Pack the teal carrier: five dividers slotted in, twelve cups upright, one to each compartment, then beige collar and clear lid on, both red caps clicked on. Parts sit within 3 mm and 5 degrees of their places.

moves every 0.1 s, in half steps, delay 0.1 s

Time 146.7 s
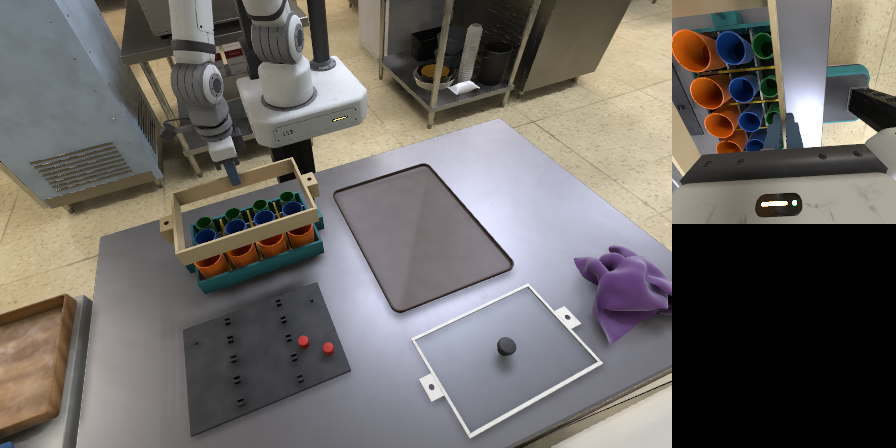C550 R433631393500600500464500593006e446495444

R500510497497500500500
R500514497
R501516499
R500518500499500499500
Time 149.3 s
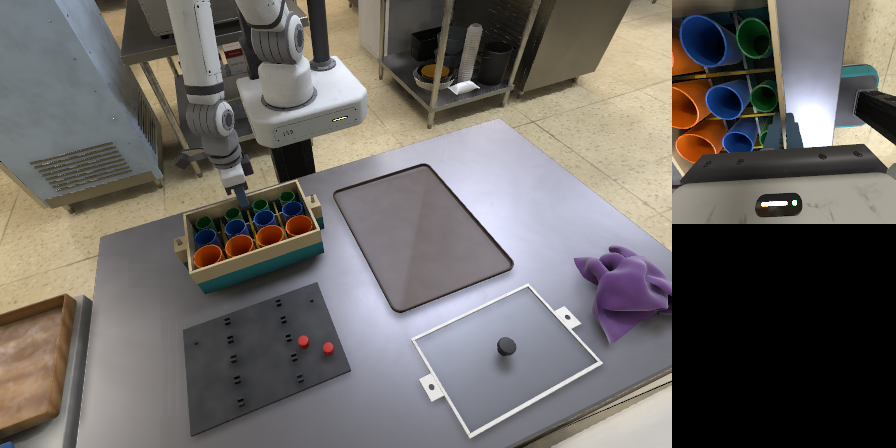C550 R432648393500600500464500593006e441504428

R500500500500500500510
R500500500500500500508
hold
hold
hold
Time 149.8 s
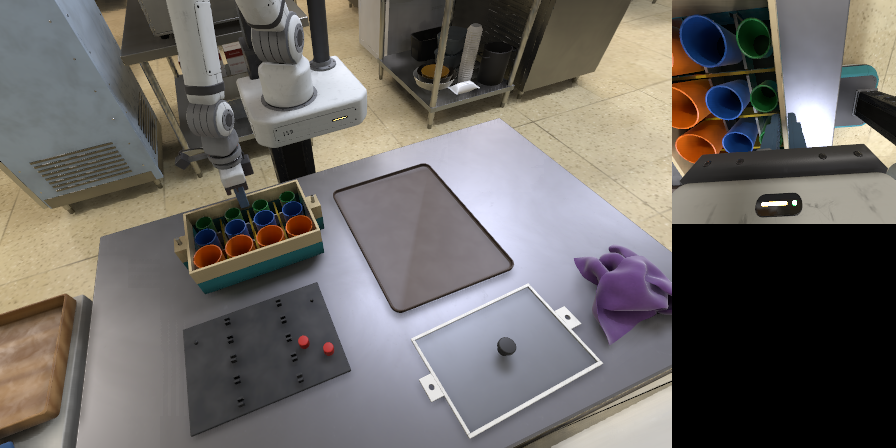C550 R432648392500600500464500593014e441504428

hold
R500492500
R500472500
R511452491499496501532
R540440474497486503500
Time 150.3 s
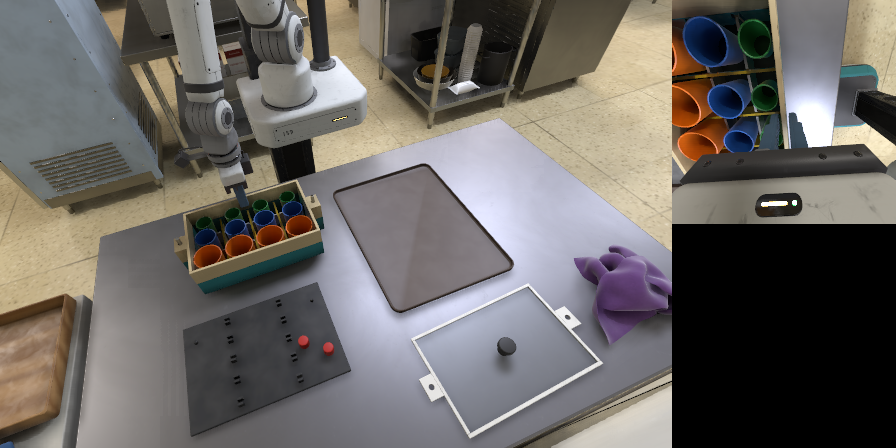C550 R432646392500600500464500593014e442503430

R570448452499476504500
R598470432497466506500
R613492421496460507500
R623500417495456506500
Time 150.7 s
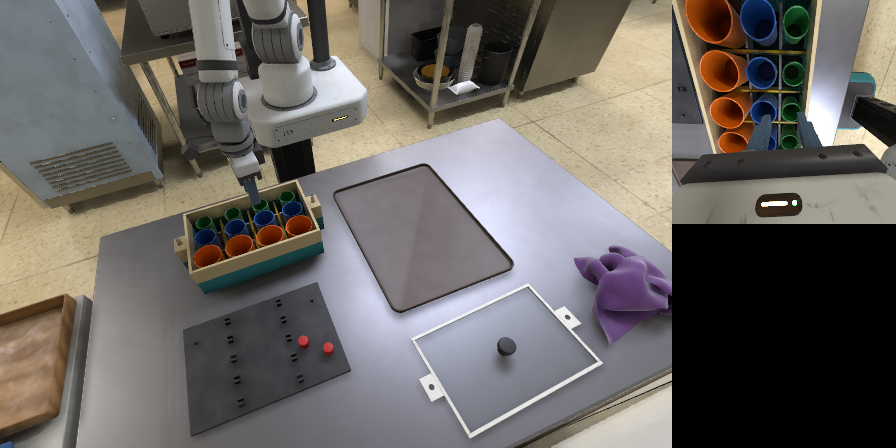C550 R445636384497600498451500587041e451499435

R623500417495456506500
R621500415493456505500
R621502415492456506500
R624502415492456506500
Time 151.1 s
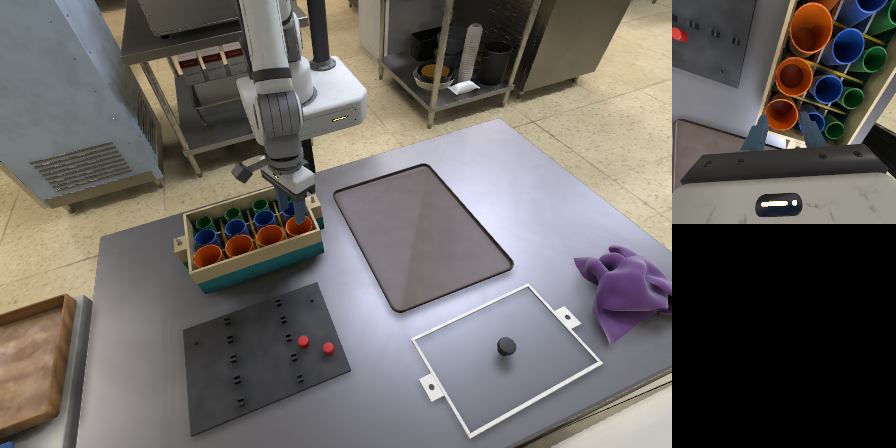C550 R469636368493599493427500568046e464504428

R624500415492456503500
R624500415492456503500
R623500414490456502500
R624500415490456502500
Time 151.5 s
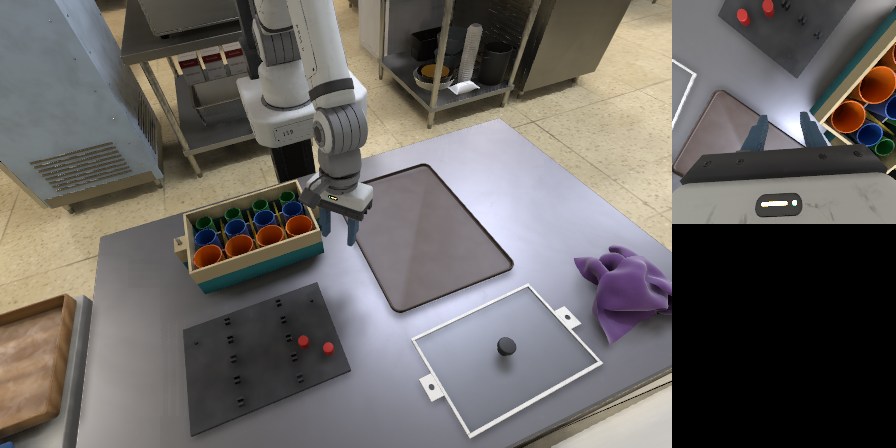C550 R494636351493599485410500543046e476511420

R624500415490456502500
R624500415490456502500
R625500414490456499500
R625500414490456499500
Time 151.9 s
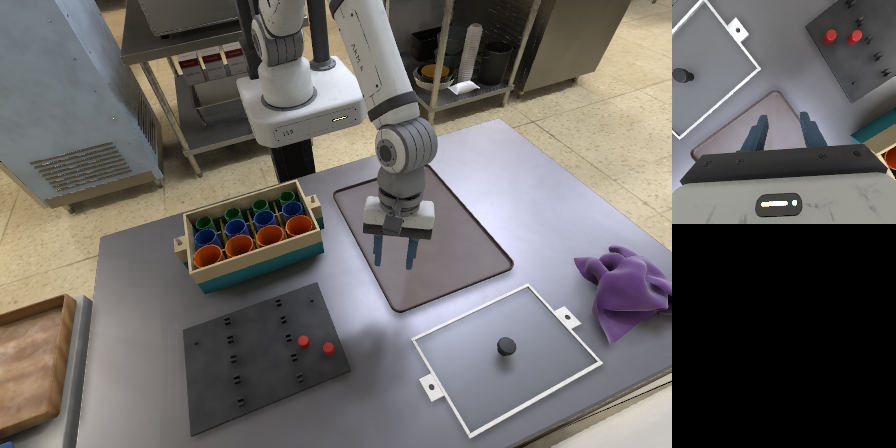C550 R520636334496597478401499514046e488522413

R624502415489456498500
R624508415489456498500
R621520418490458496500
R612538423491460498500
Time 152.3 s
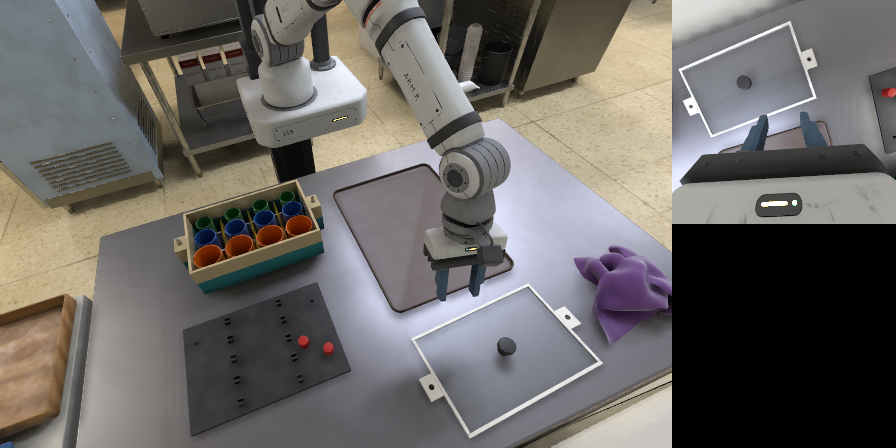C550 R545636318505596471401500483046e499538406

R593554438491466498500
R557562460494480497500
R526552480497490497500
R505530491
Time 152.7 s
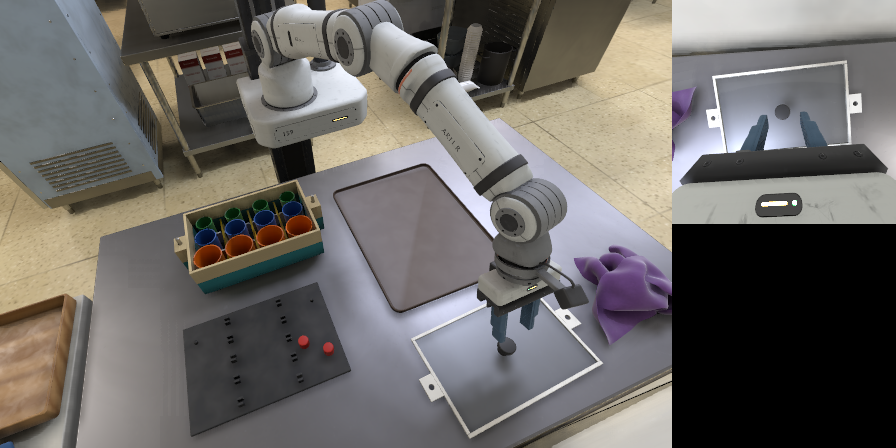C550 R564646306512594469408500462046e508563399

hold
R499500499
hold
R500502500
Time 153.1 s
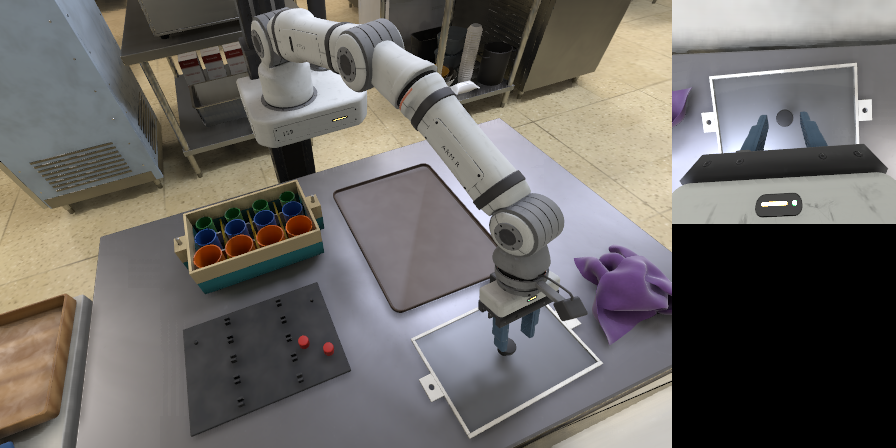C550 R565649305514594469408500460046e508568398

R500516500
R500534500
R500548500
R501548499
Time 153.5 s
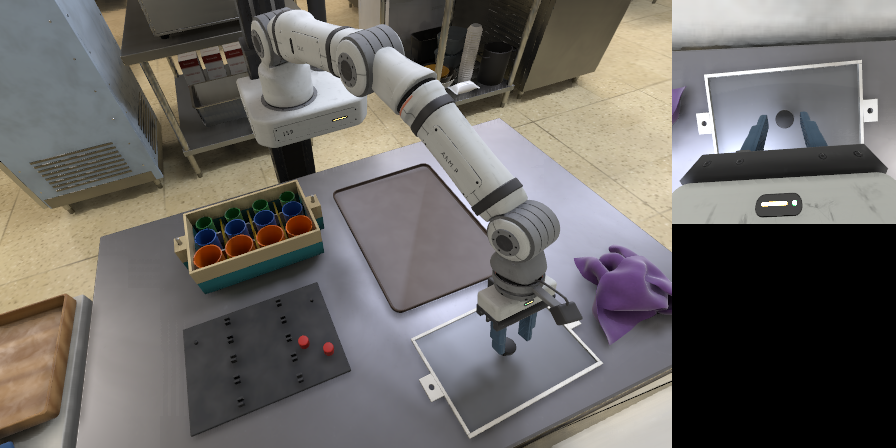C550 R565654305513594469408500460046e508570398

R500538500
R500526500
R500514500
hold
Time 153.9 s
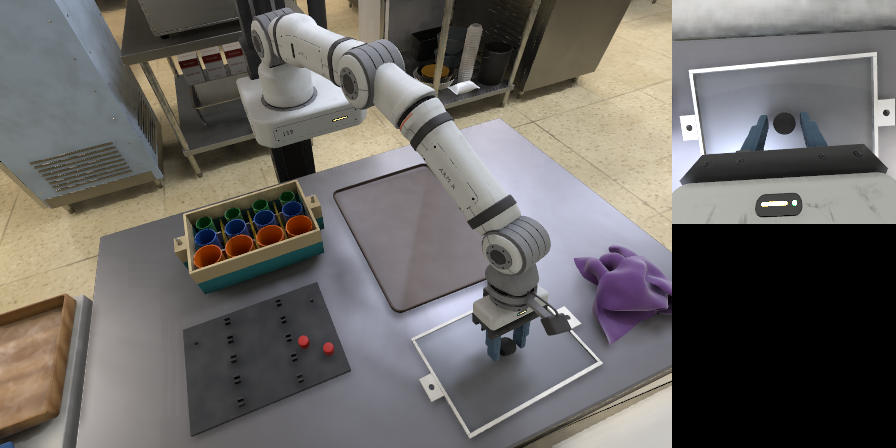C550 R565661305513594469408500460046e509575397

hold
R500498500499500499469
hold
hold
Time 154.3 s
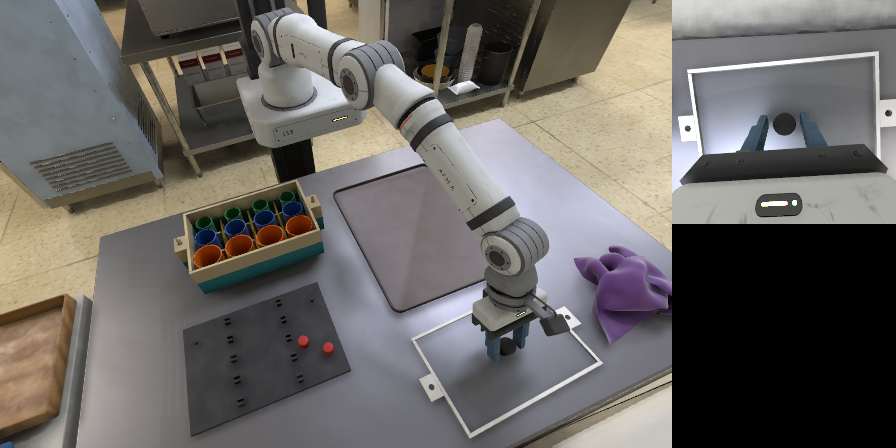C550 R566662305514594469408500460046e509576397

hold
hold
hold
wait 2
R499474501
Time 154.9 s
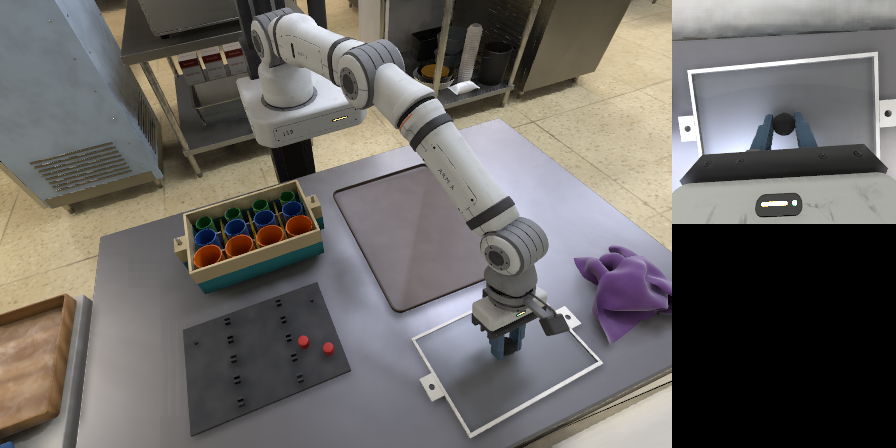C550 R566662305514594468408500460029e509576397

R497444503
R489400506
R473378516
R442378532
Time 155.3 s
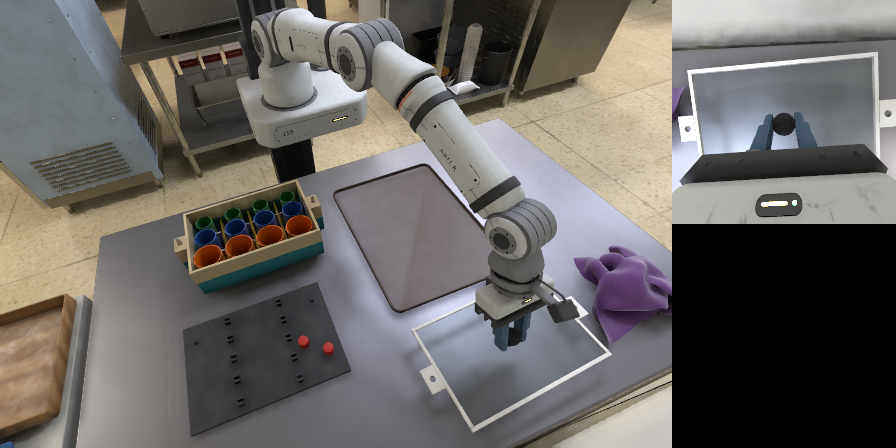C550 R564649306514594468408500460029e508567398

R409400550500502500500
R385434563
R374460569501502501500
R368484573
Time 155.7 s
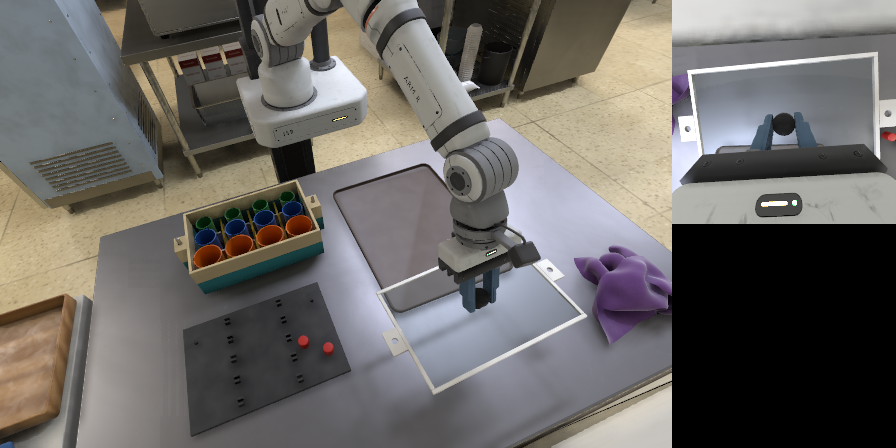C550 R546632316514594468408500461029e498537405

R367492574
R365498576501502501500
R367498574
R367500574
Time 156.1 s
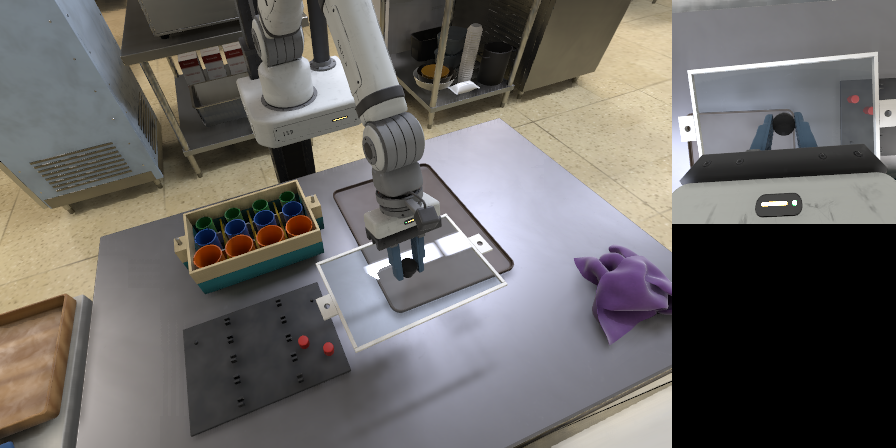C550 R519630330513594468408500462029e484519414

R365500573500502500500
R365500573
R365498573501502501500
R367498574
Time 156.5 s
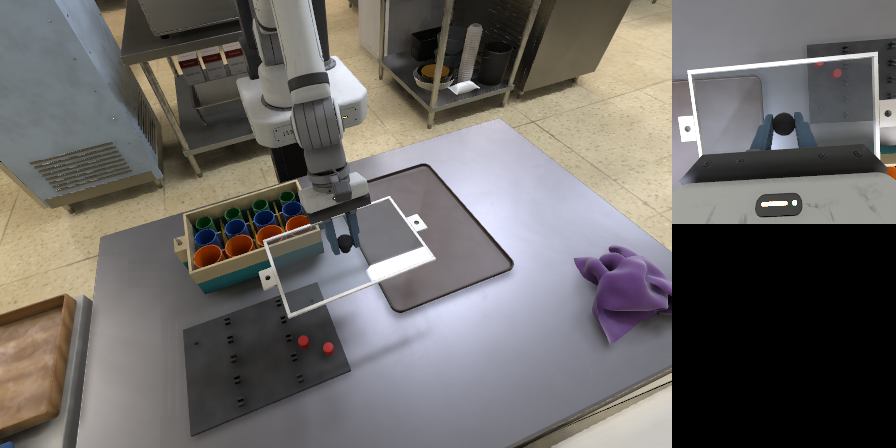C550 R492630344514594468407501462029e470508423

R367500574501502501500
R365500573
R365500573
R369500571501502501500
